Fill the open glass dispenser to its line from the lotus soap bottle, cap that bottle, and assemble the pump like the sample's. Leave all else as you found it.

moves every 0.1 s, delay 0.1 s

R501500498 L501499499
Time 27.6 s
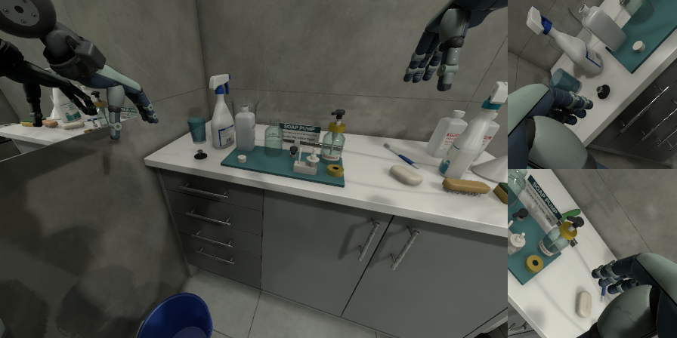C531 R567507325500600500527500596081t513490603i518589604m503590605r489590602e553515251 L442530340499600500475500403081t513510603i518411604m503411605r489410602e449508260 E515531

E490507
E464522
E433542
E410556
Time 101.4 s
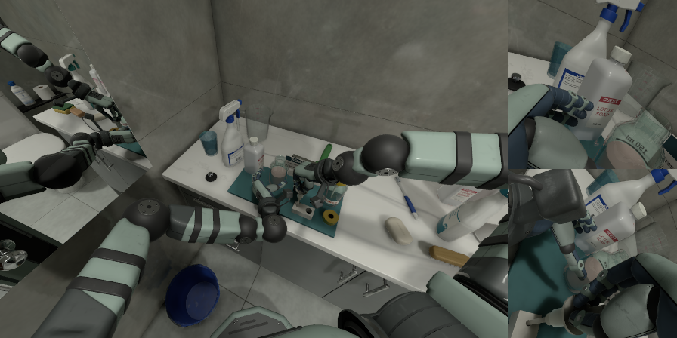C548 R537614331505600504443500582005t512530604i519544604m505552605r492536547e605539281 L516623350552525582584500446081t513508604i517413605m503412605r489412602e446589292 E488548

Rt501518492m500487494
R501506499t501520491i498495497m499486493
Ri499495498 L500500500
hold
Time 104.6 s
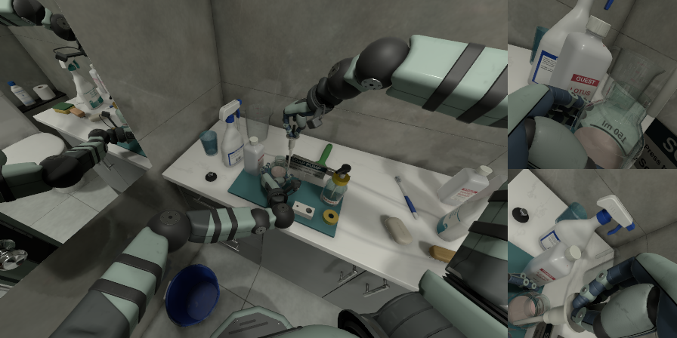C548 R528580356505600504432501573002t513533604i519541603m504555606r492537547e588524285 L524628362552526582584500446081t513508604i517413605m503412605r489412602e455597290 E488548

R495500511t500512495m501488496
hold
Rt499511495
hold
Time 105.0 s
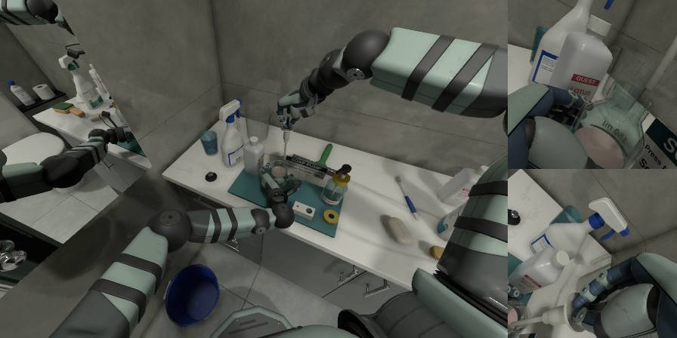C548 R526580362505600504430500571002t513533603i519541603m506555606r492537547e584524288 L524628362552526582584500446081t513508604i517413605m503412605r489412602e455597290 E488548

hold
R499499499500499500500
hold
R499500498502500501500
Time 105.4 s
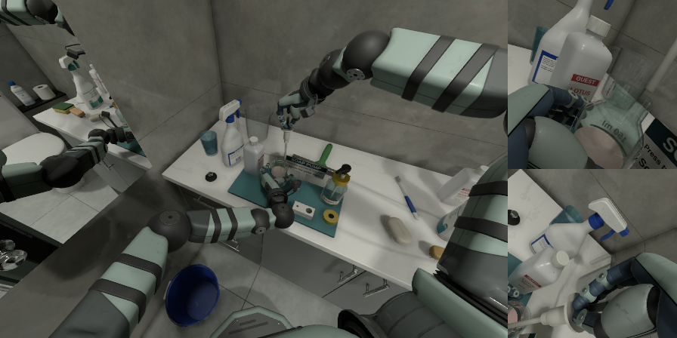C548 R526580362505600505430500571002t512533603i519540603m507555607r492537547e584525288 L524628362552526582584500446081t513508604i517413605m503412605r489412602e455597290 E488548

R498501498507500501500t501512496m498488495
R498503497510500501500
R497506497511500501500
R497512498509500501500
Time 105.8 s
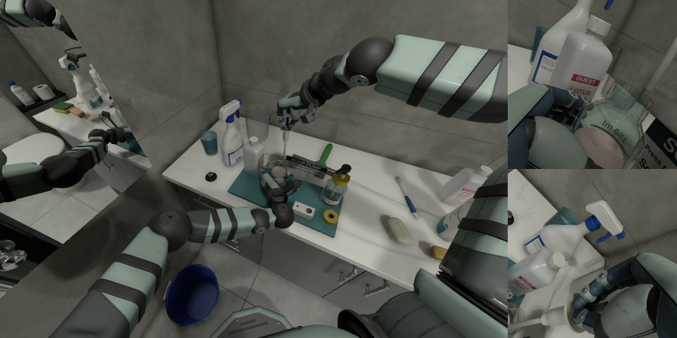C548 R526580362504599512429494571002t512533603i519540603m505555606r492537547e587525287 L524628362552526582584500446081t513508604i517413605m503412605r489412602e455597290 E488548

R498519499506500501500
R499527499
R499533499
R499533498
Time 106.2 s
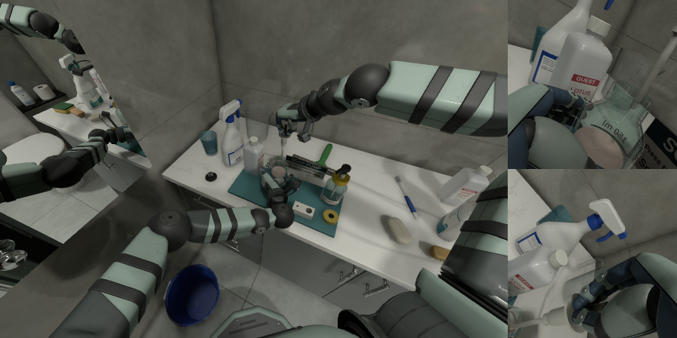C548 R525590362502598521430486570002t512533603i519540603m505555606r492537547e591530289 L524628362552526582584500446081t513508604i517413605m503412605r489412602e455597290 E488548

R499529498
R499519498
R499508498
hold
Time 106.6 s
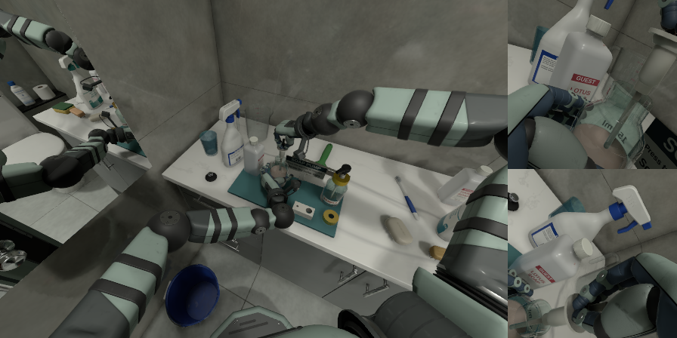C548 R525600362502598521430486570002t512533603i519540603m505555606r492537547e591533291 L524629362552526582584500446081t513508604i517413605m503412605r489412602e455597290 E488548

hold
R498504497
R497510496
R497516496
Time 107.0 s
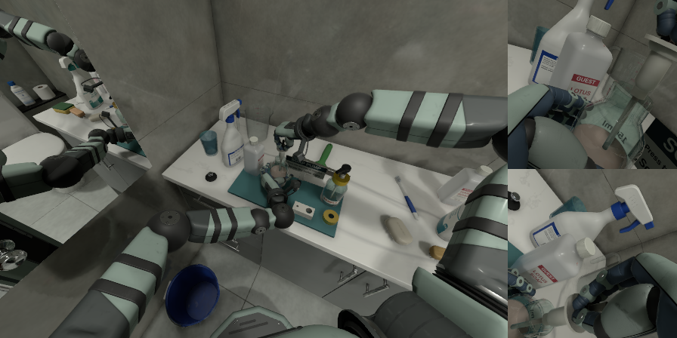C548 R525601362502598521430486570002t512533603i519540603m505555606r492537547e591534292 L524628362552526582584500446081t513508604i517413605m503412605r489412602e455597290 E488548

R498519497e501511508
R499517497
R499513498
R499509499
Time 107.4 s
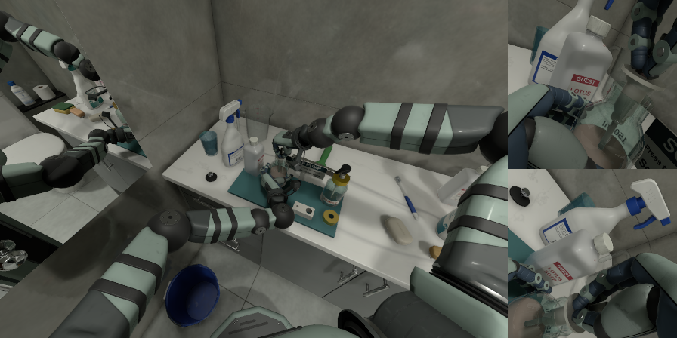C548 R524609361502598521430486570002t512533603i519540603m505555606r492537547e591537294 L524629362552526582584500446081t513508604i517413605m503412605r489412602e455597290 E488548

R499507499
R499504499
hold
R500501498t502513495i499497499m500486494
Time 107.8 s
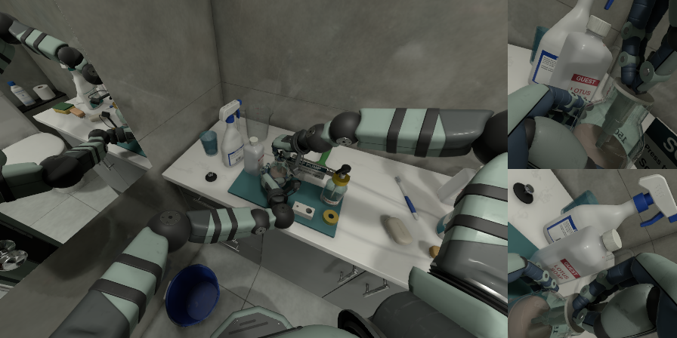C548 R524612361502598521430486570002t512533603i519540603m505555606r492537547e591539295 L524629362552526582584500446081t513508604i517413605m503412605r489412602e455597290 E488548

Rt502516493i499496498m500485493
Rt502518493i499495498m500484493
hold
hold
